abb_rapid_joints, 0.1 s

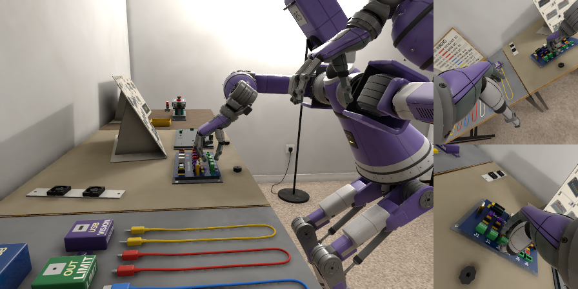R joints 128 10 -95 95 -125 83 -91, 561 82 42, 0 0 -100, 100 1 0, 22, tips 15 27 124, 24 64 126, 5 64 126, -11 42 59. L joints 148 97 -61 127 100 -100 31, 348 367 259, 0 0 -100, -100 0 0, 96, tips 15 12 123, 21 -106 124, 4 -106 125, -13 -107 122. Torso joints 280. Base. Camera 634 942 317, -10 -96 -26, -99 11 1
T_ROB_R: MoveAbsJ [128.1,9.8,-95.0,95.0,-124.9,83.0,-91.4], vmax, fine, tool0;
T_ROB_R: g_MoveTo 22.2;
T_ROB_R: Set_thumb [15.1,27.2,124.2];
T_ROB_R: Set_index [24.4,64.4,125.6];
T_ROB_R: Set_middle [5.3,64.4,125.7];
T_ROB_R: Set_ring [-10.7,42.0,58.8];
T_ROB_L: MoveAbsJ [147.9,97.1,-61.3,127.2,100.2,-100.3,31.4], vmax, fine, tool0;
T_ROB_L: g_MoveTo 96.0;
T_ROB_L: Set_thumb [15.1,12.3,123.0];
T_ROB_L: Set_index [21.1,-105.7,124.2];
T_ROB_L: Set_middle [3.9,-106.4,125.1];
T_ROB_L: Set_ring [-12.5,-106.9,121.5];
Set_torso [280.4];
Set_base [0.0,0.0,0.0];

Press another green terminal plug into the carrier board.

T_ROB_R: g_MoveTo 24.0;
T_ROB_R: Set_thumb [14.5,27.2,124.2];
T_ROB_R: Set_index [23.4,66.4,125.6];
T_ROB_R: Set_middle [6.3,66.0,125.8];
T_ROB_R: Set_ring [-9.7,41.0,63.8];
T_ROB_L: Set_thumb [15.1,12.0,123.1];
T_ROB_L: Set_middle [4.0,-106.5,125.0];
Set_base [0.1,0.1,0.0];
